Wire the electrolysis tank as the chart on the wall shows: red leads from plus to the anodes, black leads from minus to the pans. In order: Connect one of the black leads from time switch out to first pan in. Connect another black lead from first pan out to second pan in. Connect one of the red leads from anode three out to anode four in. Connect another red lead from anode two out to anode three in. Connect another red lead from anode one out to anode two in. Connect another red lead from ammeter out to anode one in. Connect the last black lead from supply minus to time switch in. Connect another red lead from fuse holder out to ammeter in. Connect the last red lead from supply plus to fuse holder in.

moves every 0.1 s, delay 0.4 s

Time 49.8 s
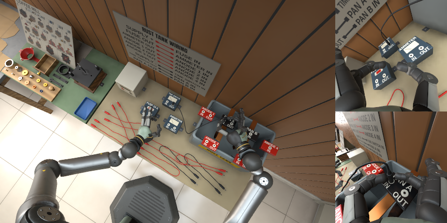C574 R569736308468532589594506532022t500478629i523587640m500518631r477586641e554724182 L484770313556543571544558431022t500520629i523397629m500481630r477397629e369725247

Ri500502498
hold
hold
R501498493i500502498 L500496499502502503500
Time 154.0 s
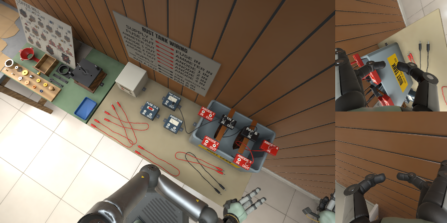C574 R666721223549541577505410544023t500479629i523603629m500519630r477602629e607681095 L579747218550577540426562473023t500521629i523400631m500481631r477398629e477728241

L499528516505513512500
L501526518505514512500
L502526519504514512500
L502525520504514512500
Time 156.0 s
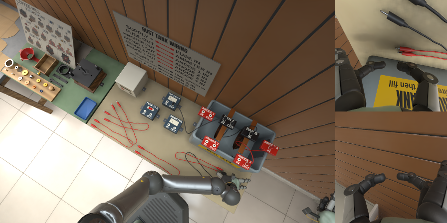C574 R666721223549541577505410544023t500479629i523603629m500519630r477602629e607681095 L583791243523591534408509539023t500521629i523400631m500481631r477398629e481728236

L494505499
L493504498
L492504496
L491503495
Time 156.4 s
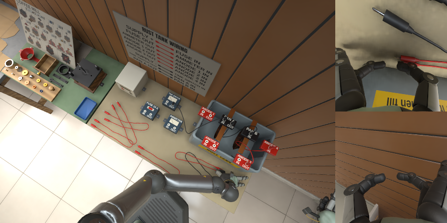C574 R666721223549541577505410544023t500479629i523603629m500519630r477602629e607681095 L583798244523591535408509538023t500521629i523400631m500481631r477398629e482728236

L490503494
L490503494
L493499497
L498488501t500502501
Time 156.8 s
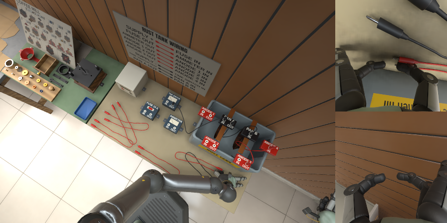C574 R666721223549541577505410544023t500479629i523603629m500519630r477602629e607681095 L581799243524591535408509538021t500520628i523400631m500481631r477398629e480729236

L499478501
L500472500t500501500
L499480500
hold
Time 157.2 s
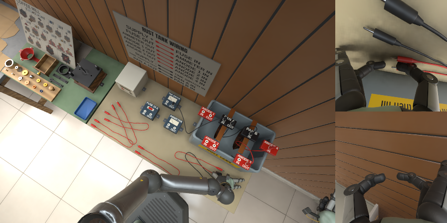C574 R666721223549541577505410544023t500479629i523603629m500519630r477602629e607681095 L578798242523591534408509538022t500520629i523400631m500481631r477398629e478730236

hold
Lt500499500
hold
hold
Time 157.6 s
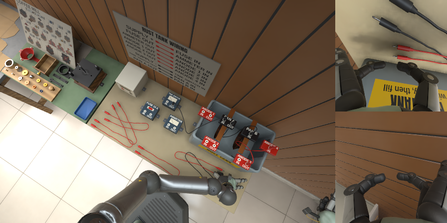C574 R666721223549541577505410544023t500479629i523603629m500519630r477602629e607681095 L578790242523591534408509538023t500521629i523400631m500481631r477398629e477731236

R488502499501501502500 L495495498499502500500
R476507497502501504500 L492492496499505500500
R463511495504502506500 L490493496499510501500
R454514494505503508500 L491494498499514501500
R449517494505503510500 L493494499499517501500e493502502
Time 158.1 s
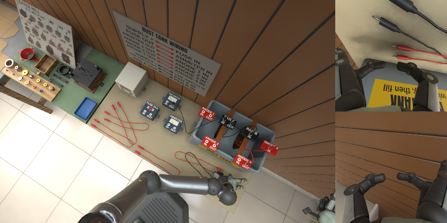C574 R666721223549541577505410544023t500479629i523603629m500519630r477602629e607681094 L578790242523591534408509538022t500520629i523400631m500481631r477398629e477731235

R450517495505502510500 L494495498499517501500
R451517495505502509500 L494496499499517501500
R451517495505503509500 L493496498499517501500
R450516494505503509500e494510496 L492496498499516500500
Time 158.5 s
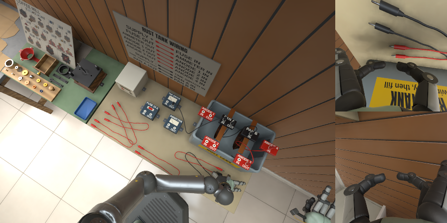C574 R649727221547541578516409538023t500479629i523603629m500519630r477602629e604684088 L575787240528592529416509553022t500520629i523400631m500481631r477398629e472733235

R450516495505503509500e494512497 L492497498499516499500
R449516495505503509500e493516499 L492499499500517499500
R451516495505503509500 L493502499500517499500
R461513495504502507500 L495504500500517499500
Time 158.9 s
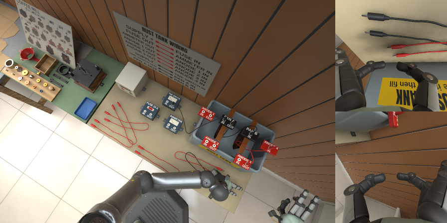C574 R628735219545542579531410531023t500479629i523603629m500519630r477602629e601688085 L573786239533592520432509573022t500520629i523400631m500481631r477398629e468734235

R472510497503502505500 L496506500500516499500
R486504499501501503500 L498505501500513499500
R494501499500500501500 L499504501500510499500
L499501501500505499500
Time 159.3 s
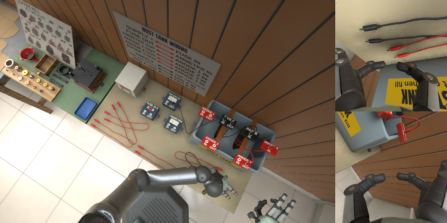C574 R608742216542542580544413523023t500479629i523603629m500519630r477602629e598695084 L570786238538592511453510588022t500520629i523400631m500481631r477398629e465734239

hold
hold
hold
L501517504500499500500
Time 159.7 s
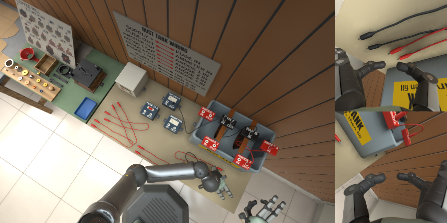C574 R603744215542543580547414521023t500479629i523603629m500519630r477602629e597697084 L570788238541591504469509595022t500520629i523400631m500481631r477398629e463732243

L502533508500498500500
L501532507
L500522503500499499500
L498513500
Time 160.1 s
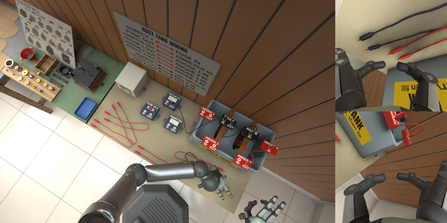C574 R603744215542543580547414521023t500479629i523603629m500519630r477602629e597696084 L571791239541591504469510594022t500520629i523400631m500481631r477398629e463732243

R498499500 L497508499i500498499
Lt500500501m500502500
L497507499t500497501m500505500
hold
